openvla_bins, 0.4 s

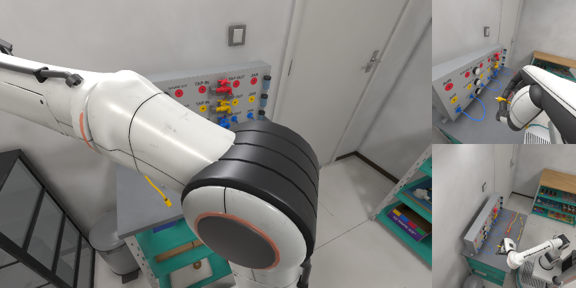R -264 -63 552, -11 41 91, 88 -38 28, 0, tips 25 51 155, 26 78 157, 9 64 89, -14 61 79, -31 59 72. Base. Head -23 38. Camera 586, 0 -78 -62

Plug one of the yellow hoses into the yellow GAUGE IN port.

136 111 210 146 179 132 0 128 128 128 128 128 128 128 128 128 128 128 128 128 128 128 128 128 128 128 128
